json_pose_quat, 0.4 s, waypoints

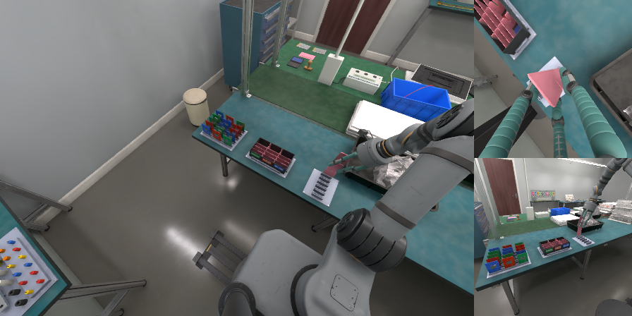R 583 54 890, 1 38 -92, 100 0 1, 40. Base. Camera -2 207 1584, 45 30 -84, 56 -83 0
{"arm": {"position": [0.583, 0.054, 0.890], "rotation": [0.136, -0.694, -0.693, -0.140], "gripper": 0.040}, "base": [0.000, 0.000, 0.000]}

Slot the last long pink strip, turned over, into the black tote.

{"arm": {"position": [0.583, 0.066, 0.895], "rotation": [-0.024, -0.708, -0.706, 0.026]}}
